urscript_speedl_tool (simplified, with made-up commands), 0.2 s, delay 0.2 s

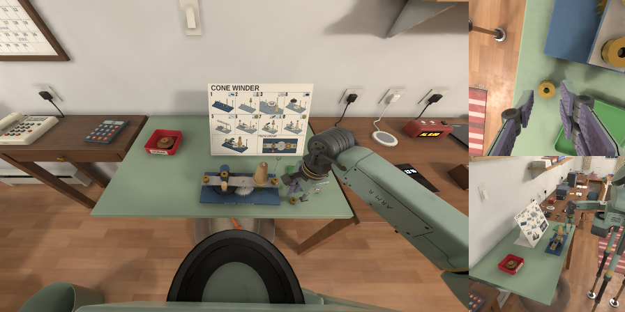R 213 493 250, 0 100 0, -20 0 98, 33. Base. Head 1 49. Camera 543, 0 75 66, 100 0 0

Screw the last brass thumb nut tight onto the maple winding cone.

speedl(in_tool([0.005, 0.002, 0.063, 0.00, 0.00, 0.00]), a=5)
rq_move(184)
set_base([0.000, 0.000, 0.00])
set_head([0.00, 0.00])
